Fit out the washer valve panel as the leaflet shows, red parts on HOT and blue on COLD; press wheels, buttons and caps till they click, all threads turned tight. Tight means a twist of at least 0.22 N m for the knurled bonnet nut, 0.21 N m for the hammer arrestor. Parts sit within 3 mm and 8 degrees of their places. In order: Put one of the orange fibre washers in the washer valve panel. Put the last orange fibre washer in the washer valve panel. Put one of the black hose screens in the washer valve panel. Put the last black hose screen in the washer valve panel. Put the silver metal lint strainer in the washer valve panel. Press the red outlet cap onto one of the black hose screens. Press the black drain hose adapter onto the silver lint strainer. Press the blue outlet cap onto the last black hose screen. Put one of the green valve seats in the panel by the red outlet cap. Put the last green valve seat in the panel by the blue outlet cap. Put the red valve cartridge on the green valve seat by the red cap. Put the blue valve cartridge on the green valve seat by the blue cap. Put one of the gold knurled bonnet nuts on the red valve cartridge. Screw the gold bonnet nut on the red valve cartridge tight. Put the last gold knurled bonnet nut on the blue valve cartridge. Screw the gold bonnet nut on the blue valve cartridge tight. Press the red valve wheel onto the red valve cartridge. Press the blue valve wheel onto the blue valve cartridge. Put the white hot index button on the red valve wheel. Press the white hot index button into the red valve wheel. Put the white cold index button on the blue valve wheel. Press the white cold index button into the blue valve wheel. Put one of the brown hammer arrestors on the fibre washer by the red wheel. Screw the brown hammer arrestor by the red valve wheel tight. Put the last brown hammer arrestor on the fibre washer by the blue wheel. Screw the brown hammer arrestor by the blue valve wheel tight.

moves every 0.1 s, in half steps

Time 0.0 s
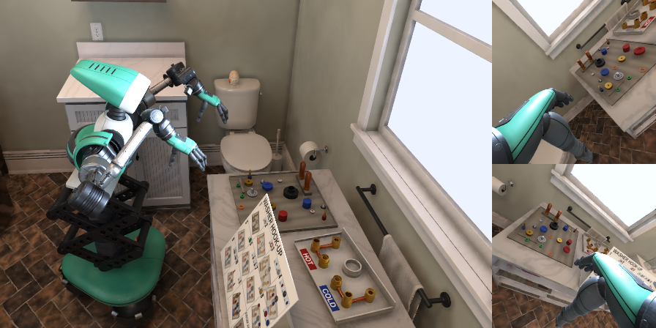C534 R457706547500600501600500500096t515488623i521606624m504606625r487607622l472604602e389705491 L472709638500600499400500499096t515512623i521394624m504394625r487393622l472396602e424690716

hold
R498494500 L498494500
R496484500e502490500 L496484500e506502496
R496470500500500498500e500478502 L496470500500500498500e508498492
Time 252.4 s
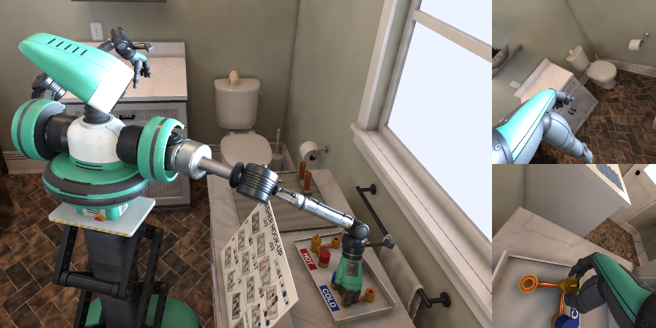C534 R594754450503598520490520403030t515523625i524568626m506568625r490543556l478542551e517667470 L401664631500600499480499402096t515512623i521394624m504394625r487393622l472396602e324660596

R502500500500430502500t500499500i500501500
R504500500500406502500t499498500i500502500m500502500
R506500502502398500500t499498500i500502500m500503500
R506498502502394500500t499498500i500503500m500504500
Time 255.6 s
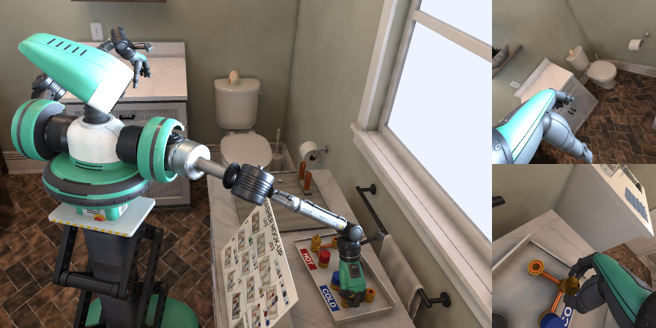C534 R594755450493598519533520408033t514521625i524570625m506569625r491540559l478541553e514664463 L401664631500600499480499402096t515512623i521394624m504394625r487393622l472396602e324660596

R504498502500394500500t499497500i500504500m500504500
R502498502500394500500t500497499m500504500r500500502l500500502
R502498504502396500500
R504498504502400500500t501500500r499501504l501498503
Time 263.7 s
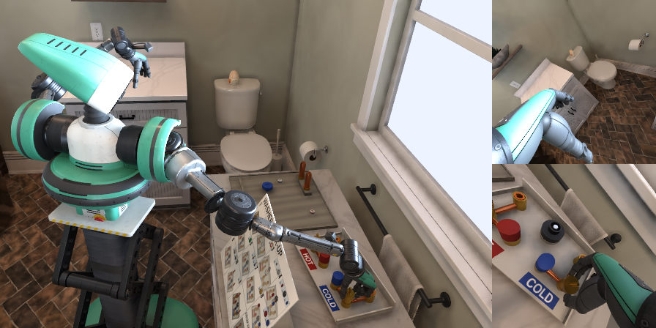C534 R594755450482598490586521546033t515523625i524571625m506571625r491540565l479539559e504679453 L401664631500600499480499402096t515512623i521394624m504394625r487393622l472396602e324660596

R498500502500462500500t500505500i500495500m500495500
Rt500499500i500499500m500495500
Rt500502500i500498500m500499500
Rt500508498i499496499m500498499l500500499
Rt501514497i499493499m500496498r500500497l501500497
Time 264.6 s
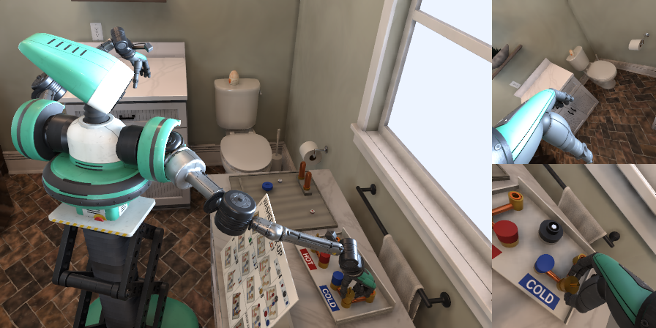C534 R594755450480598492593521531030t515524624i524570626m506568625r491540562l479539556e503678451 L401664631500600499480499402096t515512623i521394624m504394625r487393622l472396602e324660596

R500500496500590498500
R498500496500592498500t502511497i499494498r499500497l500500498
R498500498502594500500
R498500498502600500500
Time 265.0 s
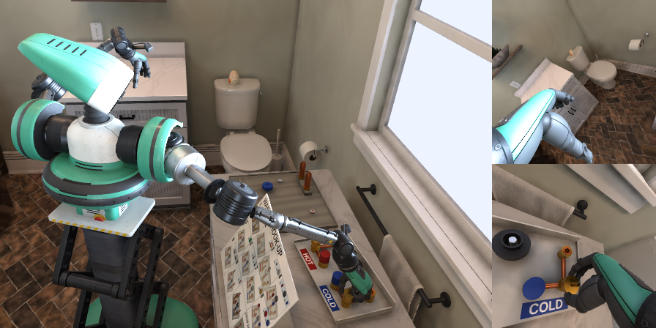C534 R594755450481598506592520466029t515525624i524570625m506568625r490540559l479539554e504667451 L401664631500600499480499402096t515512623i521394624m504394625r487393622l472396602e324660596

R498500498500606500500t501510498r500501498l500501498
R498500498500608500500t502511498
R498500498500606500500t502513498i499493499m500495499
R496500498500606500500t502515497i499493499r500501499l500501499
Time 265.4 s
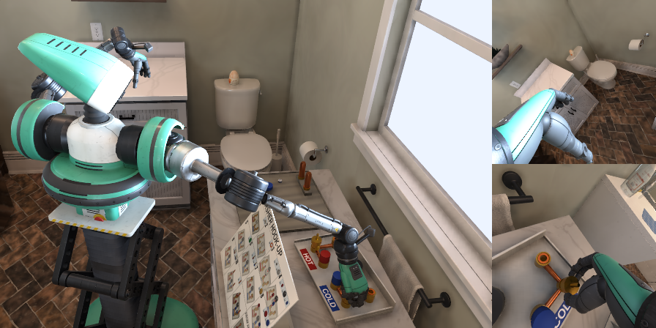C534 R594755450492598519540520411030t515524624i524569625m506567625r490540557l479540552e511665459 L401664631500600499480499402096t515512623i521394624m504394625r487393622l472396602e324660596

R496500500500600500500
R498500500500580500500t503516496r500502499
R500500500500548500500t502510498i499496499m500497499r500501500
R500500500500500500500t501502500i500499500m500499500r500499500
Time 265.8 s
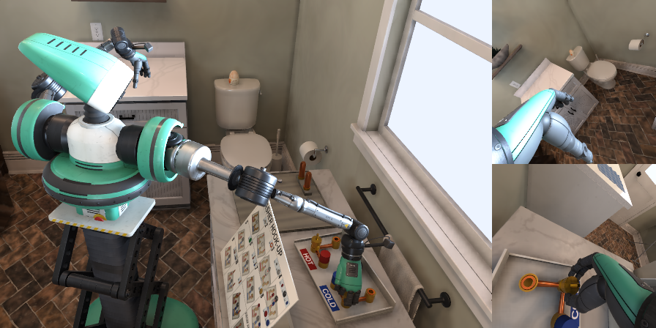C534 R594755450503598520485520403029t514524624i524569625m507567625r490542556l478541551e517669469 L401664631500600499480499402096t515512623i521394624m504394625r487393622l472396602e324660596

R502500498500456500500t501499500i500501500m500501500
R504500498502420500500t500498500i500502500m500502500
R506500500502398502500t499499500i500503500m500503500
R504498502502390502500t499498500i500503500m500503500
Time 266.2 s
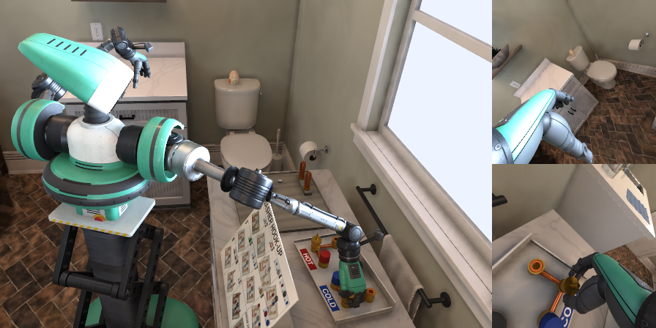C534 R594755450492598518536520409035t515521625i524571625m507569625r490540557l478541551e512665460 L401664631500600499480499402096t515512623i521394624m504394625r487393622l472396602e324660596

R504498502502390500500t499497500i500503500m500504500
R504500504502394498500r500500501l500499501
R504500504502398498500t500499500r500499502l501498503
R502498504502402500500m500501500r500500505l500499505
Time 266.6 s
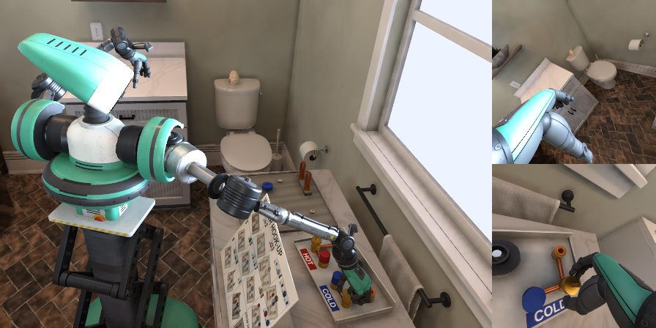C534 R594755450481598507590521462040t514518625i524574626m507573625r490540557l478540552e505667451 L401664631500600499480499402096t515512623i521394624m504394625r487393622l472396602e324660596

R502500502500406500500t501503500i500499500m500499500r500500509l500499507
R502500502500418498500t501507500i500495500m500495500l500500506
R500500502500432500500
R498500502500454500500t500506500i500494500m500495500
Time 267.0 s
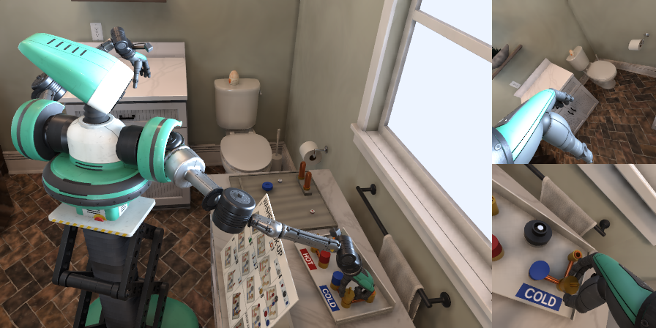C534 R595755450480598494595521521032t515523625i524571626m507570625r491540566l478539559e502676450 L401664631500600499480499402096t515512623i521394624m504394625r487393622l472396602e324660596

Rt500500499i500499500m500495500
R500500500500496500500t499506498i499497499m500499499r500500499
Rt500512497i499495498m500496498r500500497l500500498
Rt500514497i499494498l501500497
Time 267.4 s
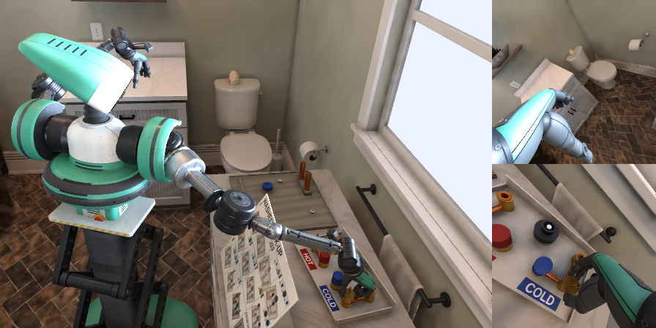C534 R595755450480598493593521530031t516523624i524569625m507568625r491540565l478539559e503678451 L401664631500600499480499402096t515512623i521394624m504394625r487393622l472396602e324660596

R500498500500508500500t501521495i499491498m499492498r500500497
R500498498500518500500t502529491i498486497m499488496r500500497l501501497
R500498498500532500500t502530489i498485496m499487495
R500498498500544500500t503534487i498484495m500485494r499500497l500500498
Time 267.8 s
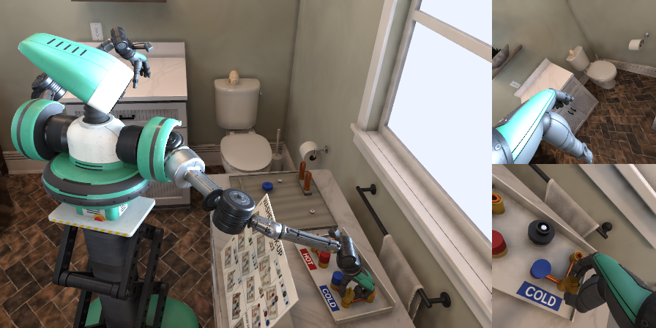C534 R594755450480598495596521517028t515525624i524569625m506568625r491540562l479540556e502676450 L401664631500600499480499402096t515512623i521394624m504394625r487393622l472396602e324660596

R500500498500552500500t503537485i498482494m500484493r499500497l500500498
R500500498500554500500t504538484i498481494m499483493l500500498
R500500498500554500500r500501497l500501498
R500500496500554500500l500501498
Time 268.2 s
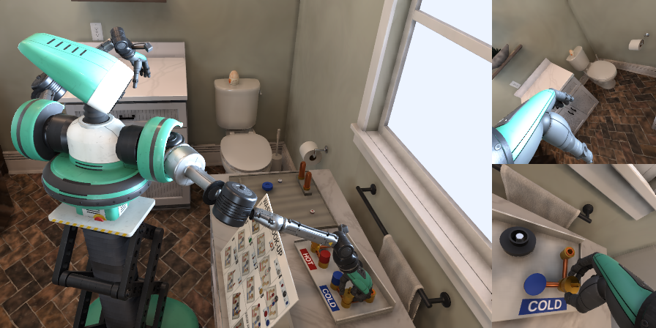C534 R594755450480598504596520478028t514525624i524568625m505568625r490540559l479540553e503669450 L401664631500600499480499402096t515512623i521394624m504394625r487393622l472396602e324660596

R500500498500554500500
R500500498500554500500
R500500498500554500500m501484493r500501499l500501499
R500500498500554500500e525486525
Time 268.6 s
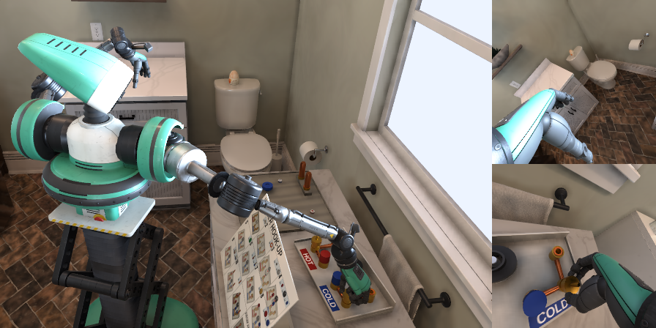C534 R594755450484598511580520443027t513526624i525568625m505567624r490541557l478541552e506664453 L401664631500600499480499402096t515512623i521394624m504394625r487393622l472396602e324660596

R500500498500554500500
R500500498500554500500t508538484r500502499
R500500498500554500500
R500500498500556500500
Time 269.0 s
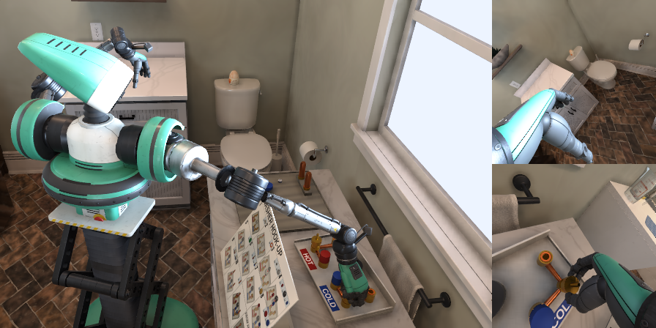C534 R594755450490598517551519416027t513526624i525567625m506567624r490543556l478542551e510663458 L401664631500600499480499402096t515512623i521394624m504394625r487393622l472396602e324660596

R500500498502556500500
R500500498502554500500
R500500498500554502500
R500500498500554502500
